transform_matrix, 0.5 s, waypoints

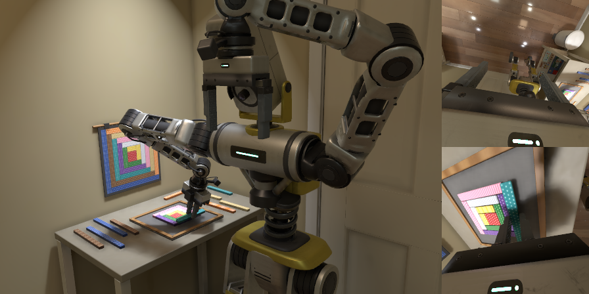R -68 -440 46, 0 -33 -94, -1 94 -33, 19. L 359 184 510, 0 0 -100, 0 -100 0, 110. Base. Camera 851 624 628, -70 -68 -22, -69 72 -3
right matrix: -1.000 -0.009 0.001 -0.068 -0.009 0.942 -0.335 -0.440 0.002 -0.335 -0.942 0.046; gripper: 0.019
left matrix: 1.000 -0.001 0.000 0.359 -0.001 -1.000 0.000 0.184 0.000 0.000 -1.000 0.510; gripper: 0.110
base: 0.000 0.000 0.000

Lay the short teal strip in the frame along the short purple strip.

right matrix: -1.000 -0.010 0.001 -0.068 -0.010 0.942 -0.335 -0.444 0.003 -0.335 -0.942 0.029; gripper: 0.000
